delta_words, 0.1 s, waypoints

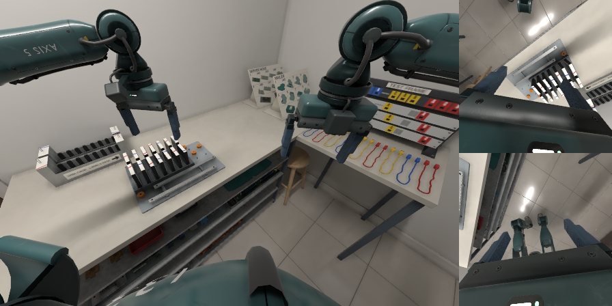R 183 219 258, 0 100 0, 99 0 -17, 110. L -198 222 348, 0 100 0, -99 0 17, 110. Base. Head 10 40. Camera 532, 0 65 76, 100 0 0

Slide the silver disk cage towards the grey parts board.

R right 1 up 1 L right 1 down 1 B483561414
